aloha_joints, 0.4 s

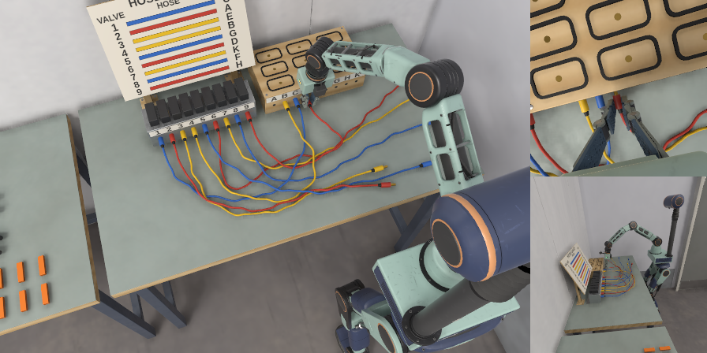R joints 5 52 27 76 -31 48 31, 671 115 55, 18 0 -98, -1 -100 0, 14. Torso joints 381. Base. Camera -152 506 1295, 44 -12 -89, -33 -95 -3
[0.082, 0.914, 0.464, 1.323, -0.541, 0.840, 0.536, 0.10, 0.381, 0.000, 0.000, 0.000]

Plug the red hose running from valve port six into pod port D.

[0.068, 0.971, 0.461, 1.211, -0.537, 0.884, 0.502, 0.00, 0.381, 0.000, 0.000, 0.000]
